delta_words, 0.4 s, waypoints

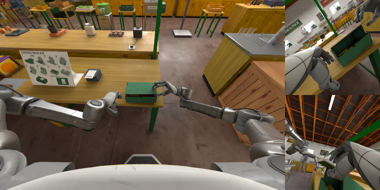R 87 499 423, -93 35 -14, -38 -86 34, 30, tips 15 28 134, 25 74 135, 6 74 135, -12 74 131. L -168 545 359, 8 97 23, -16 24 -96, 69, tips 12 -8 134, 25 -93 136, 6 -93 135, -12 -94 131. Base. Head 0 52. Camera 1464, 0 78 62, 100 0 0

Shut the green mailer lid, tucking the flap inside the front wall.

R right 0 tipaway 0 close 14t502508500i500493500m500491500r500491500 L right 0 close 1t500500500i500500500m500500500 B500500500 E500500
